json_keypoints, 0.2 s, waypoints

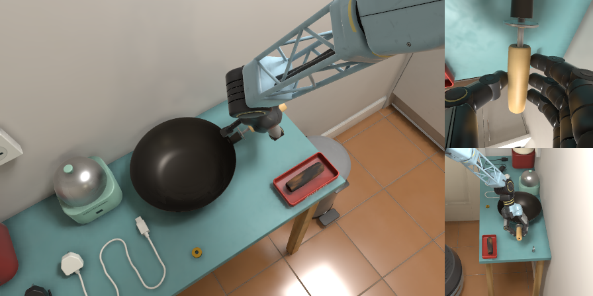R 725 173 117, 42 -17 -89, 82 49 29, 27, tips 0 -27 176, 30 23 178, 0 23 178, -30 23 178. Base. Camera 189 244 894, 50 5 -86, -3 -100 -7
{"arm": {"points": [675.0, 193.0, 223.9, 706.1, 161.0, 110.0, 744.5, 184.1, 123.7], "thumb": [0.0, -26.8, 175.9], "index": [30.3, 23.2, 178.4], "middle": [0.0, 23.4, 177.8], "ring": [-30.3, 23.4, 178.1]}, "base": [0.0, 0.0, 0.000]}

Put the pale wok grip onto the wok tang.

{"arm": {"points": [668.4, 207.1, 218.3, 704.4, 179.5, 106.1, 730.6, 195.1, 115.1], "thumb": [0.0, -20.7, 173.8], "index": [30.3, 20.0, 177.2], "middle": [0.0, 20.2, 176.7], "ring": [-30.3, 20.2, 176.9]}}
